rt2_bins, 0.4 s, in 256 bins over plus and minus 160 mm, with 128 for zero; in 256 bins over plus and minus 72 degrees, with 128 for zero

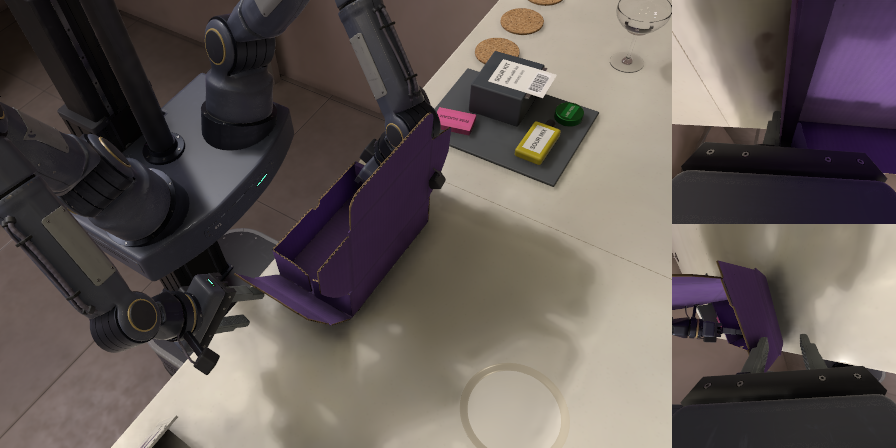R 399 -225 91, 17 69 -71, -18 -68 -71, 45. L 399 126 26, -43 0 -90, -4 -100 1, 9. Base. Camera 862 -508 940, -40 46 -79, 82 56 -10

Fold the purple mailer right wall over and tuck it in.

0 137 146 139 125 128 142 116 128 128 128 128 128 128 255 128 128 128
